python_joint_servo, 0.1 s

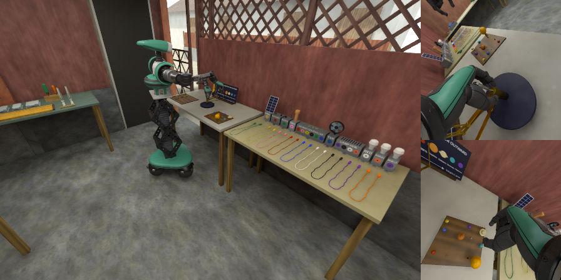R joints 96 77 -98 113 -114 57 -138, 500 -316 1071, 0 0 -100, 100 2 0, 20, tips 15 22 125, 15 72 125, 6 43 74, -10 40 66, -21 39 60. L joints 47 17 -40 61 76 -78 -73, 527 62 899, 1 -5 -100, 6 100 -5, 20, tips 15 -29 124, 24 -64 126, 6 -64 125, -10 -43 56, -22 -42 51. Torso joints 360. Base. Camera -320 -1976 1659, 34 78 -53, 92 -40 -1
right.servo_j([1.680, 1.342, -1.708, 1.964, -1.993, 0.999, -2.407])
right.gripper.move(0.020)
right.move_thumb(0.015, 0.022, 0.125)
right.move_index(0.015, 0.072, 0.125)
right.move_middle(0.006, 0.043, 0.074)
right.move_ring(-0.010, 0.040, 0.066)
right.move_little(-0.021, 0.039, 0.060)
left.servo_j([0.825, 0.302, -0.706, 1.069, 1.328, -1.368, -1.283])
left.gripper.move(0.020)
left.move_thumb(0.015, -0.029, 0.124)
left.move_index(0.024, -0.064, 0.126)
left.move_middle(0.006, -0.064, 0.125)
left.move_ring(-0.010, -0.043, 0.056)
left.move_little(-0.022, -0.042, 0.051)
torso.move(0.360)
base.move(0.000, 0.000, 0.000)

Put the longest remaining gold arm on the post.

right.servo_j([1.680, 1.343, -1.708, 1.965, -1.993, 0.999, -2.407])
right.move_thumb(0.015, 0.023, 0.125)
right.move_index(0.015, 0.072, 0.126)
right.move_middle(0.006, 0.043, 0.075)
right.move_ring(-0.010, 0.041, 0.065)
right.move_little(-0.021, 0.039, 0.059)
left.servo_j([0.836, 0.315, -0.699, 1.111, 1.331, -1.395, -1.246])
left.gripper.move(0.027)
left.move_thumb(0.015, -0.025, 0.124)
left.move_index(0.024, -0.069, 0.126)
left.move_middle(0.006, -0.069, 0.125)
left.move_ring(-0.010, -0.041, 0.059)
left.move_little(-0.022, -0.040, 0.054)
